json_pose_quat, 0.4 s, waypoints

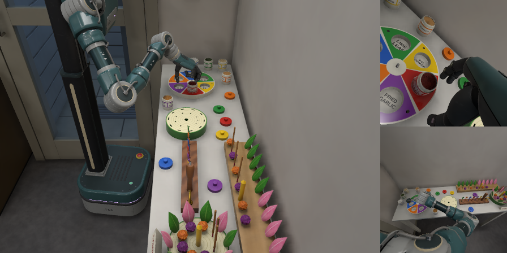R 432 -15 101, 1 -1 -100, 97 26 1, 67, tips 15 6 125, 24 88 126, 6 87 125, -10 41 66, -22 39 59. Base. Camera 560 -1229 841, -7 76 -64, 99 10 2
{"arm": {"position": [0.432, -0.015, 0.101], "rotation": [0.006, 0.610, 0.792, 0.000], "gripper": 0.067, "thumb": [0.015, 0.006, 0.125], "index": [0.024, 0.088, 0.126], "middle": [0.006, 0.087, 0.125], "ring": [-0.010, 0.041, 0.066], "little": [-0.022, 0.039, 0.059]}, "base": [0.000, 0.000, 0.000]}

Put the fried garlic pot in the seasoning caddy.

{"arm": {"position": [0.400, -0.053, 0.103], "rotation": [0.003, 0.413, 0.911, 0.001], "thumb": [0.015, 0.005, 0.125], "ring": [-0.010, 0.041, 0.065], "little": [-0.021, 0.039, 0.059]}}
